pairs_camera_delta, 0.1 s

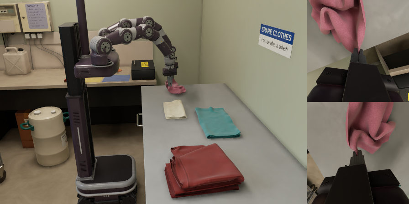R 123 -132 2013, 5 91 40, 98 -13 18, 3. L 148 -199 2173, 5 92 39, -82 -18 54, 5. Base. Camera 1534, -2 -92 -38

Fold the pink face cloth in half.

R: position x=-10 y=-27 z=-24 rotation rx=-0.5 ry=+1.5 rz=+1.7 grip=-1 | L: position x=-13 y=-29 z=-15 rotation rx=-0.6 ry=-6.4 rz=-1.6 grip=-1 | base forward=+0 left=+0 turn_left=+0.0
